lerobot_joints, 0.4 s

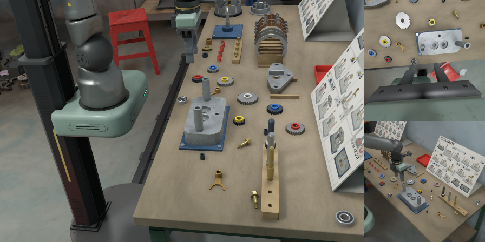R joints 22 -8 8 125 1 63 -14, 356 -75 190, 0 0 -100, 0 -100 0, 50. Torso joints 412. Camera 550 -1071 638, -20 81 -55, 98 18 -9
{"j1.pos": 21.7, "j2.pos": -7.8, "j3.pos": 7.7, "j4.pos": 124.9, "j5.pos": 1.0, "j6.pos": 62.6, "j7.pos": -14.4, "grip.pos": 45, "t1.pos": 412.0}

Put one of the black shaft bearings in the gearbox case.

{"j1.pos": 18.2, "j2.pos": -12.0, "j3.pos": 11.9, "j4.pos": 138.2, "j5.pos": 3.0, "j6.pos": 53.5, "j7.pos": -8.3, "grip.pos": 45, "t1.pos": 412.0}
